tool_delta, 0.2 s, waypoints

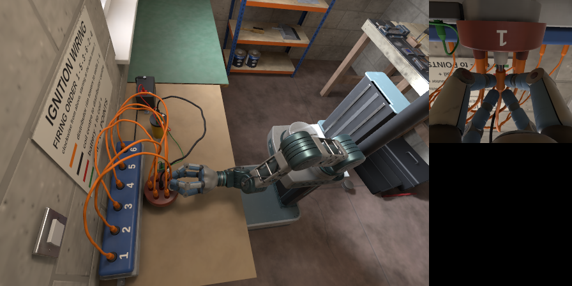R -46 741 317, -99 -9 -13, 16 -69 -71, 18, tips 0 -21 156, 22 0 157, 0 16 156, -16 0 156. Base. Camera 1715, 11 83 55, 99 -14 0

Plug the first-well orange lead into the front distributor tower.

R499501501503503500514t500496501i504500501m500510501r490500501
